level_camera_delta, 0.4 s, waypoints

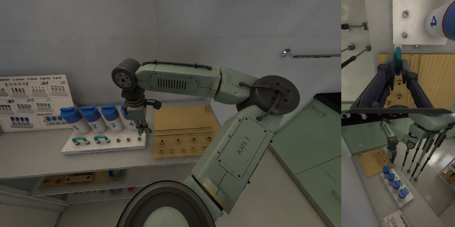R -117 395 306, 1 100 0, -8 0 100, 11. Base. Head -5 45. Camera 548, 0 71 71, 100 0 0

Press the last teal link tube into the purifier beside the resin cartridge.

R388505508501500501489 B500500500
